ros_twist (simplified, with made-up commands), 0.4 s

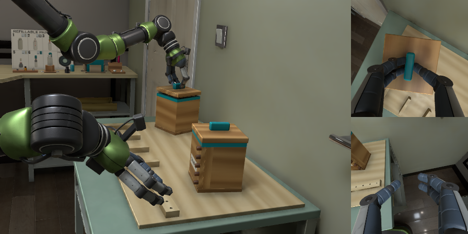R 519 -249 973, 76 6 -64, 9 -100 0, 36, tips 0 -27 146, 12 26 147, -12 26 147. L 676 584 1000, 22 25 -94, 60 -80 -7, 11, tips 0 14 144, 12 -14 146, -12 -15 145. Base. Camera 446 -879 1296, 15 95 -28, 99 -13 6

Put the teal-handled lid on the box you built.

right_twist: {linear: {x: 0.000, y: 0.000, z: 0.000}, angular: {x: 0.00, y: 0.00, z: 0.00}}
right_gripper: {position: 0.036}
right_thumb: {thumb_x: 0.000, thumb_y: 0.000, thumb_z: 0.000}
right_index: {index_x: 0.000, index_y: 0.000, index_z: 0.000}
right_middle: {middle_x: 0.000, middle_y: 0.000, middle_z: 0.000}
left_twist: {linear: {x: -0.001, y: 0.000, z: -0.023}, angular: {x: 0.00, y: 0.00, z: 0.00}}
left_gripper: {position: 0.000}
left_thumb: {thumb_x: 0.000, thumb_y: 0.000, thumb_z: 0.000}
left_index: {index_x: 0.000, index_y: 0.000, index_z: 0.000}
left_middle: {middle_x: 0.000, middle_y: 0.000, middle_z: 0.000}
cmd_vel: {linear: {x: 0.000, y: 0.000}, angular: {z: 0.000}}
